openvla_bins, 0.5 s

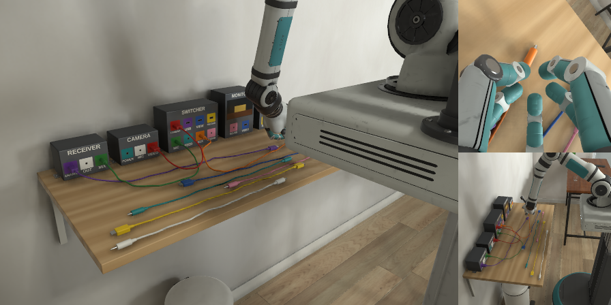R 196 -69 1148, 43 38 82, 65 50 -57, 26, tips 0 -21 147, 20 -6 147, 12 17 146, -12 17 146, -21 -7 147. Base. Camera 1336, 1 -93 -38

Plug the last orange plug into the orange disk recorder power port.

132 129 142 128 130 129 42 128 128 128 128 128 128 128 128 128 128 128 128 128 128 128 128 128 128
